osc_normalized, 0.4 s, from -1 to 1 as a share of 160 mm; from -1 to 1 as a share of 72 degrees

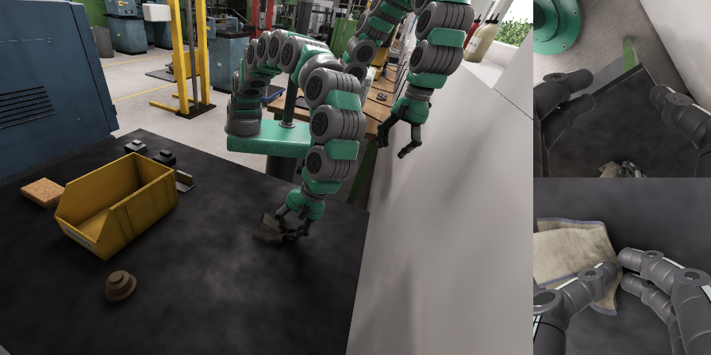R 679 -35 22, -6 -21 -98, 28 94 -22, 0, tips 0 -12 146, 12 5 147, -12 5 147. L 487 257 201, 0 0 -100, 88 47 0, 46, tips 0 32 146, 12 -31 147, -12 -31 147. Camera 1111 -136 512, -80 5 -59, -2 99 10

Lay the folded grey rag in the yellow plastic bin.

[-0.022, -0.075, 0.142, 0.000, 0.000, 0.000, 1.00, 0.000, 0.000, 0.000, 0.000, 0.000, 0.000, 0.000, 0.000, 0.000, 0.000, 0.000, 0.000, 0.000, 0.000, 0.000, 0.27, 0.000, 0.000, 0.000, 0.000, 0.000, 0.000, 0.000, 0.000, 0.000]
